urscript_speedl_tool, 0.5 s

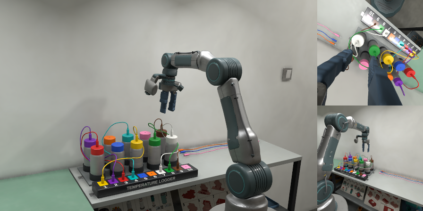R 37 379 1567, -11 99 2, -70 -6 -71, 46. Base. Camera 691, 1 22 98, 100 -3 0

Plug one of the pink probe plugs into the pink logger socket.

speedl(in_tool([0.008, -0.123, -0.054, -0.04, 0.22, 1.05]), a=5)
rq_move(125)
set_base([0.000, 0.000, 0.000])
